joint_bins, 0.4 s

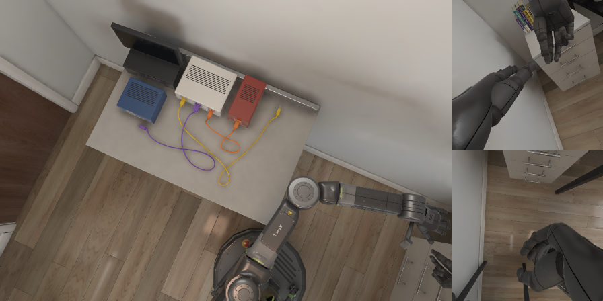R joints 91 45 -84 87 -89 84 -39, 551 -188 165, 18 72 -67, -4 -68 -73, 20, tips 15 29 124, 24 64 125, 6 64 125, -10 41 66, -21 39 59. L joints 91 16 -80 72 90 -59 -7, 570 -45 200, 3 -4 -100, -49 87 -5, 33, tips 66 -96 80, 26 -139 102, 4 -149 106, -17 -141 103, -40 -122 86. Torso joints 314. Base. Camera 160 436 1363, 10 11 -99, 73 -69 0

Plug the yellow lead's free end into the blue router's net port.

128 128 128 128 128 128 128 54 128 128 128 128 128 128 128 128 128 128 128 128 128 128 128 128 128 128 128 128 128 128 255 83 198 154 127 147 140 129 156 140 133 196 96 142 189 105 128 128 128 128
